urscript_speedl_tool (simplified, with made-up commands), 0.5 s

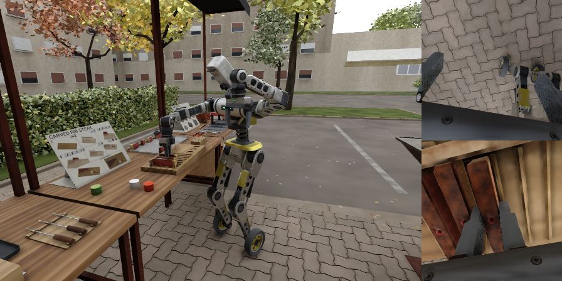R -265 444 1327, 1 100 0, 30 0 95, 19. L 121 195 1036, 0 100 0, -66 0 75, 110. Base. Camera 518, 0 26 97, 100 1 0

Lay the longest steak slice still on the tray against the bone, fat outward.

right: speedl(in_tool([0.007, -0.001, 0.016, 0.00, 0.00, 0.00]), a=5)
right: rq_move(219)
left: speedl(in_tool([0.000, 0.000, 0.000, 0.00, 0.00, 0.00]), a=5)
left: rq_move(0)
set_base([0.000, 0.000, 0.000])
